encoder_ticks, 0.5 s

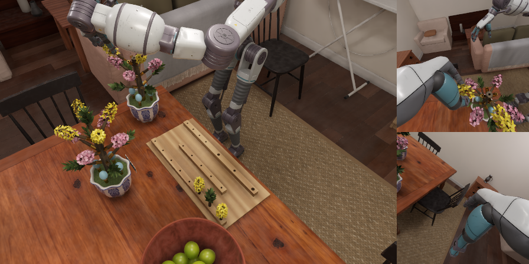R joints -23 67 43 129 65 -73 24, 468 -503 1115, 0 0 -100, 100 0 0, 119, tips 21 -14 152, 30 130 154, 6 130 155. L joints 94 21 -69 73 109 -88 -21, 695 -50 1215, -37 6 -93, -13 98 12, 19, tips 21 -29 153, 23 -84 155, 9 -54 84. Torso joints 551. Base. Camera 1083 948 1866, -42 -50 -76, -75 66 -1
1784,2814,2540,3521,2787,1219,2316,119,21,-14,152,30,130,154,6,130,155,3112,2288,1266,2882,3285,1050,1809,19,21,-29,153,23,-84,155,9,-54,84,551,0,0,2048

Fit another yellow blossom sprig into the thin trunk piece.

1784,2814,2540,3521,2787,1220,2316,119,21,-14,152,30,130,154,6,130,155,3105,2291,1266,2890,3287,1052,1813,4,21,-34,152,23,-80,154,9,-55,83,551,0,0,2048
